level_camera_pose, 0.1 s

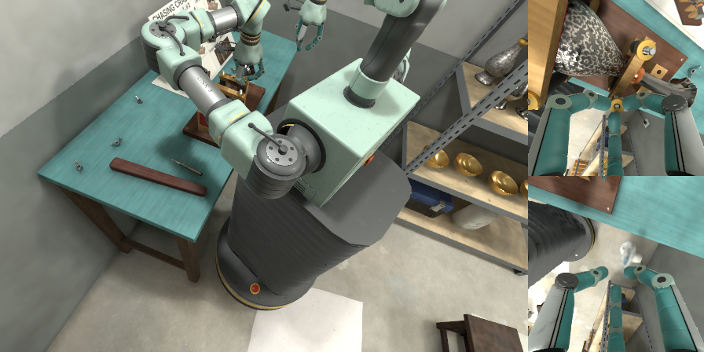R 236 491 914, 0 100 0, 53 0 85, 27, tips 0 -22 147, 18 11 147, -18 10 147. L 38 571 771, 2 100 8, -62 -5 78, 18, tips 0 19 132, 15 -7 131, -12 -10 132. Base. Camera 1522, 15 83 54, 98 -18 0
R559623478500600500553500585027t500500500i500500500m500500500 L509643443502600508438495578018t500500500i500500500m500500500 B500500500

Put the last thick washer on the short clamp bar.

L510646443502600508438495578014t500499499i498501499m501502499
